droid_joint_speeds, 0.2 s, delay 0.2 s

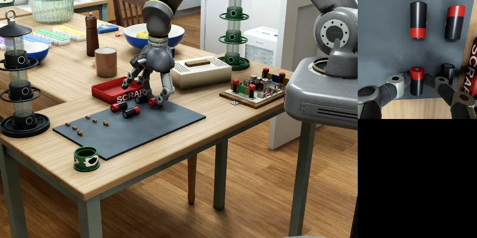R joints 15 36 13 110 -27 36 26, 591 -49 803, 8 -4 -100, 90 -42 9, 18, tips 0 -22 175, 30 115 165, 0 19 178, -30 115 165. Torso joints 701. Base. Camera -20 1280 1403, 34 -84 -42, -93 -37 1

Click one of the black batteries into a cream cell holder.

[-0.04, -0.46, -0.34, 0.28, 0.29, 0.28, 0.84, 0.98, 0.000, 0.000, 0.000, 0.000, -0.013, 0.009, 0.000, 0.000, 0.000, 0.000, -0.001, 0.001, -0.001, 0.000, 0.000, 0.00]
